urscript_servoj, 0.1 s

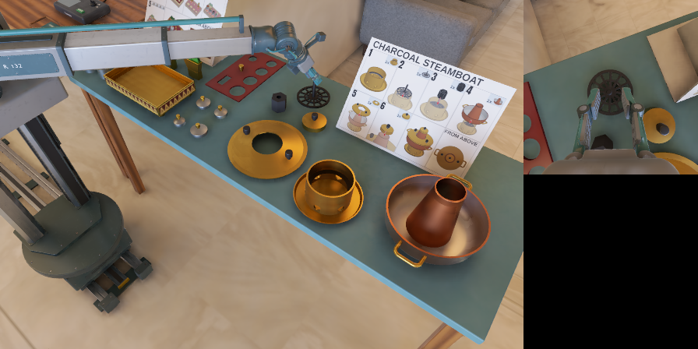R joints -49 86 247 218 14 -57 152, 697 809 99, 17 51 -84, 95 -31 0, 36. Torso joints 660. Base. Camera 1271 -148 936, -41 48 -78, 78 63 -3
servoj([-0.8504, 1.5066, 0.247, 0.218, 0.2494, -0.9917, 2.6589])
rq_move(159)
set_torso([0.660])
set_base([0.000, 0.000, 0.0000])

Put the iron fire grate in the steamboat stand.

servoj([-0.8568, 1.4752, 0.251, 0.222, 0.2514, -0.9597, 2.6568])
